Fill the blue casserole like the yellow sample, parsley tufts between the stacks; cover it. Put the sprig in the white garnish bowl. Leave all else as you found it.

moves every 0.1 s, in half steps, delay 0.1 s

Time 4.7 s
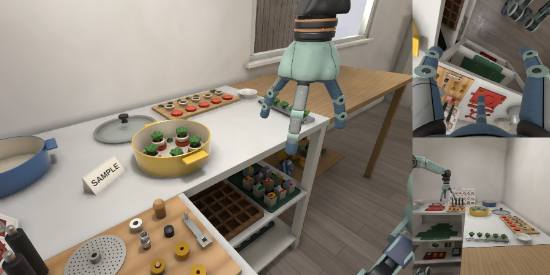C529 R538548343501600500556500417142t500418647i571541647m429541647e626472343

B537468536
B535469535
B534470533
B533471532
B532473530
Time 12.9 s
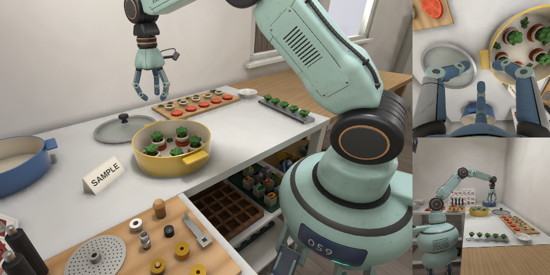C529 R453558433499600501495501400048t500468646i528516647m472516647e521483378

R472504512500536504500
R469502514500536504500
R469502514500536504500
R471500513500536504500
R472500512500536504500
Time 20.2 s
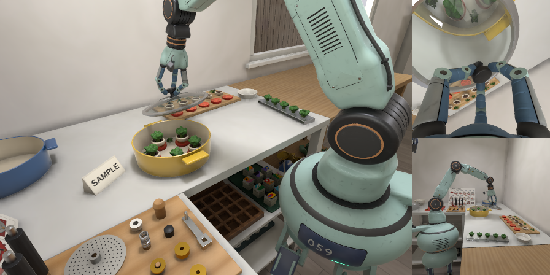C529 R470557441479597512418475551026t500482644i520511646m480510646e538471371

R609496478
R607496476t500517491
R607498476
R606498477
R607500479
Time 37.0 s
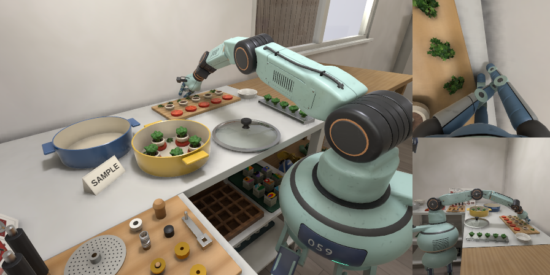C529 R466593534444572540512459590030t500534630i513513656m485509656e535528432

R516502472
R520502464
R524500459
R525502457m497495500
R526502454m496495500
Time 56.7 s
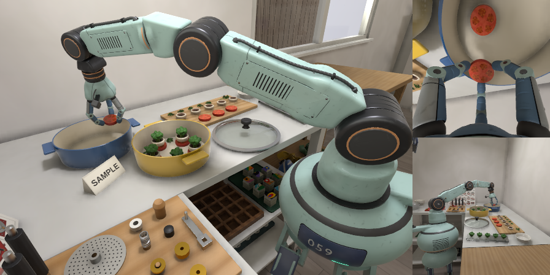C529 R413574425496597524404490528046t500469646i527515646m473516646e496518378

hold
hold
hold
hold
hold
hold
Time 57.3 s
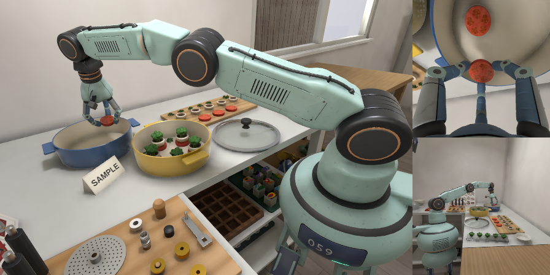C529 R412574425496597524404489528046t500469646i527515646m473516646e495520379

R501522506501500497500
R503546512499500494500
R502562511499500494500
R501568506
R501554502
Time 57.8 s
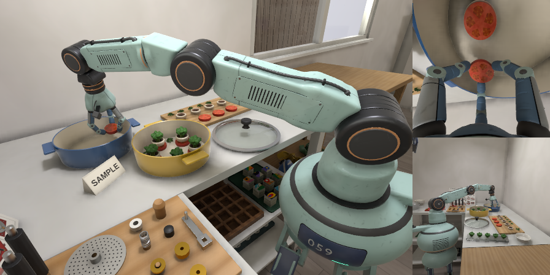C529 R412587427500597524404493528046t500469646i526515646m473516646e493526380

R500536500t500504499i496497499m504497499
R500520500t500501500i499499500m501499500
Rt500499500i501501500m499501500
R500500500t500497500i503502500m497502500
Rt500495500i504503500m496502500
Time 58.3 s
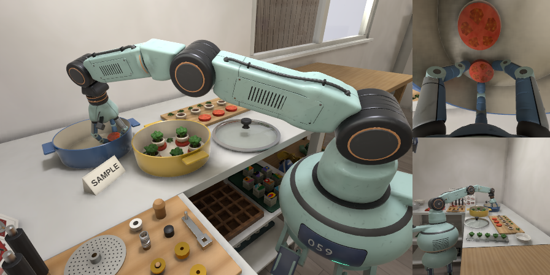C529 R412592427499597524404493528048t500468647i527516646m472516647e493526380

hold
hold
R500478500501500502500i503501500
R501454502500500504500i503501500
R508426502500500504500
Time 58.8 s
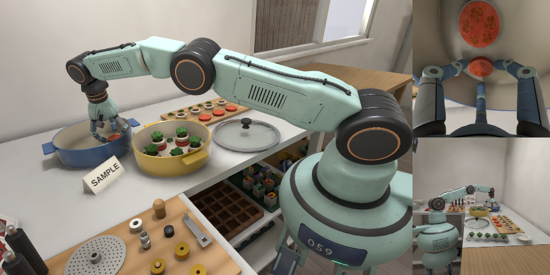C529 R412589427498597524404491528056t500464647i531518646m469518647e494525380

R519412507498502504500t500498500i502501500m498501500
R541418517494504499500
R563438527491506494500
R582460534491506496500
R590484536492506498500
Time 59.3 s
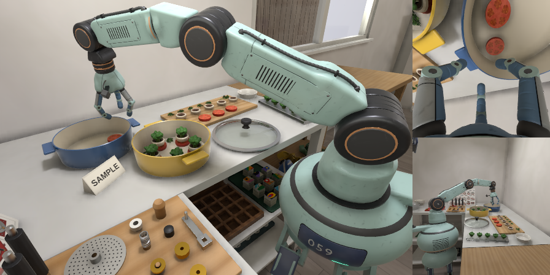C529 R423569432499598520405493531060t500462647i533519646m467519647e500510381

R598494538493508500500
R597498539493508500500
R597498539493508500500
R597500539493508500500
R594500539491506501500
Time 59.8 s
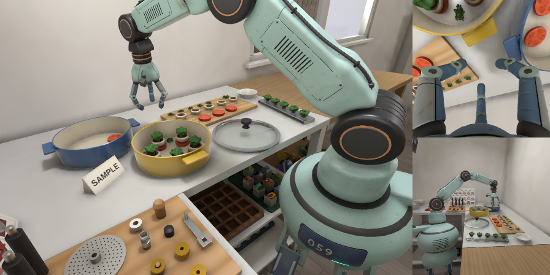C529 R450568442499599513408495538060t500462647i533519646m467519647e516490381

R594500539492506498500
R596502538492508498500
R594504539493508500500
R597512539493506500500
R593520537494506499500
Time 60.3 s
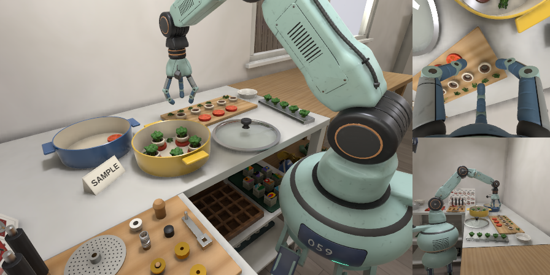C529 R476569453499600505410497544060t500462647i533519646m467519647e528481385

R582534534494506499500
R569544528494504499500
R546546518496502498500
R519538507499502498500
R504522502
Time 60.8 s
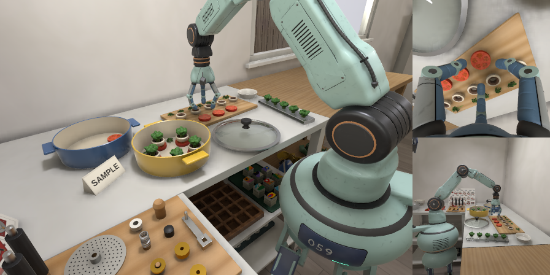C529 R494579460500600500412500548060t500462647i533519646m467519647e534480391

R500510500
hold
hold
hold
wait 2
R500512500
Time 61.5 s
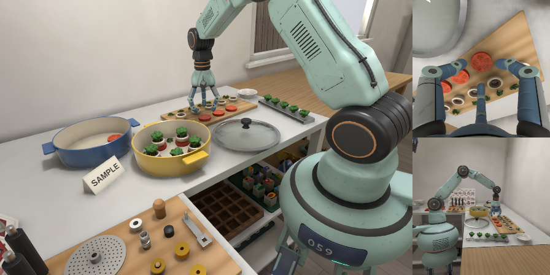C529 R494581460500600500412500548060t500462647i533519646m467519647e534481392

R499526498498500501500
R499536498
R500536500t500505500i496498500m504498500
R500530500
R500522500t500505500m504498500
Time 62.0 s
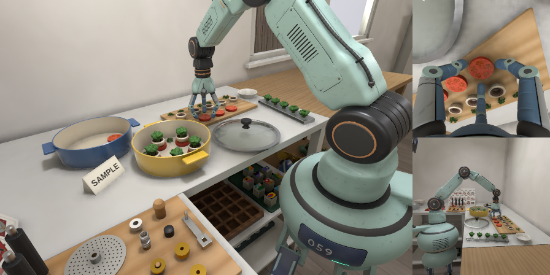C529 R494589460500600499412500548057t500464647i532518646m468518647e532483394

R500510500t500505500i496498500m504498500
R500504500t500505500m504498500
Rt500500499i496498500m504497500
Rt500503499i497498499m503498499
Rt500506498i493496498m507496497
hold
R499498498i494497498
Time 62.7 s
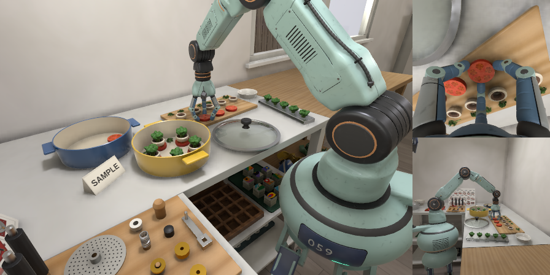C529 R494591460500600500412500548048t500468646i528516646m472516646e531484395

R499482498500502500500
R493460497501502502500
R476436491503504505500
R452426483504506507500
R428438474502508508500
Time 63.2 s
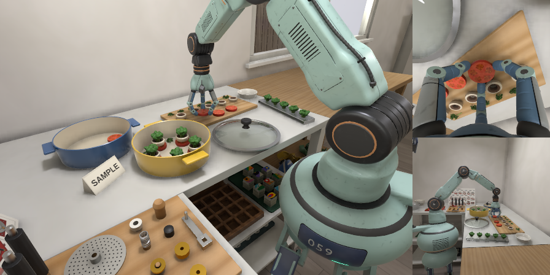C529 R490580459497600501414497550047t500469646i528516646m473516646e533480390

R410456468502508508500
R403478468504508510500
R400488467505510511500
R396496465505510511500
R398498464503508512500
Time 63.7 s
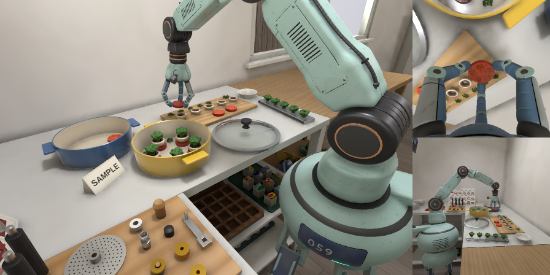C529 R468572451491599505418489557046t500469646i527516646m473516646e527482385

R398500464504510514500
R399500466504510514500
R399500466503510512500
R399502466503510512500
R398500464504508514500i495496498m505497499
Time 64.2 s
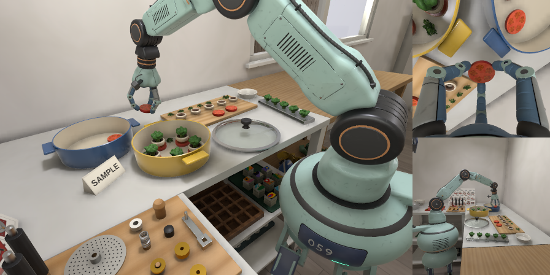C529 R436572440480597510427478564046t500469646i527516646m473516646e514491381

R399500466503508512500
R399500466503508512500
R399502466503508512500
R405500467502506511500
R411502470501504509500
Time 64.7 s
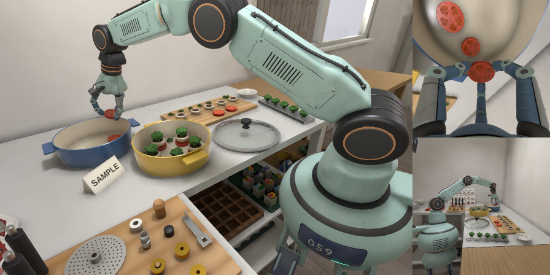C529 R411572431472595515434470569046t500469646i527516646m473515646e504503380

R434504480501504506500
R457504487
R480502494
hold
R498500501499500503500
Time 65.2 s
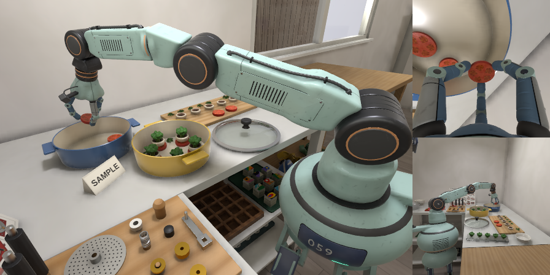C529 R396573426469594516437467571046t500469646i527516646m473515646e495523383

hold
hold
hold
hold
R497520502502500499500
R495544503502498499500
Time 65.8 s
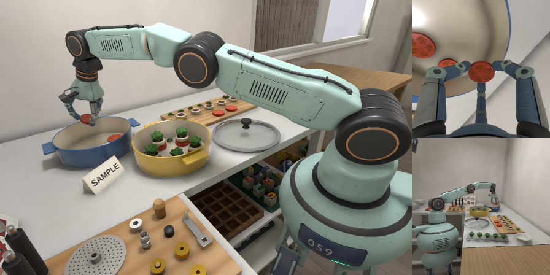C529 R395573426467593516438466571046t500469646i527516646m473515646e495522382

R495564503
R498568504
R499556503
R500536500t500504499i496497499m503498499
R500516500t500501500i499499500m501499500
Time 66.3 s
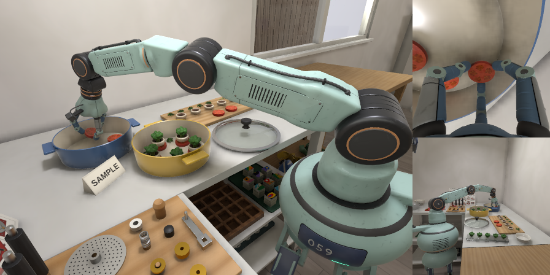C529 R394588427468593516437466570046t500469646i527516646m473515646e494525382

R500506500t500499500i501501500m499501500
Rt500497500i503502500m497502500
Rt500496500i503502500m496502500
hold
Rt500497500m498501500
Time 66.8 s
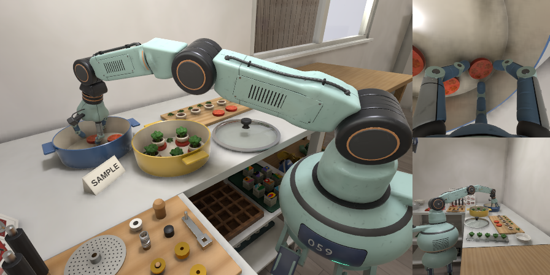C529 R394591427468593516437466570053t500466646i530517646m470517646e494526382

R500496500
R500478500501500502500m499501500
R506456501502500503500t500499500i501501500
R523436507499500498500
R544426518496500493500t500498500i502501500m498501500
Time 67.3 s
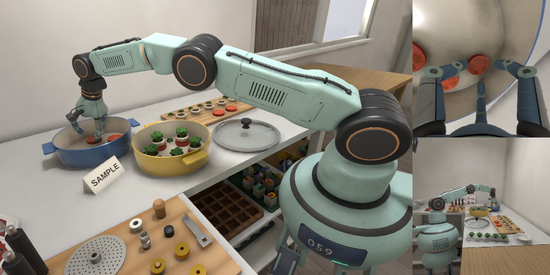C529 R395586427467593517437465569056t500464646i531518646m469518646e495522381

R566438528495502491500
R586458534496502490500
R596476535496500490500
R598488538495500491500
R598496538495502491500
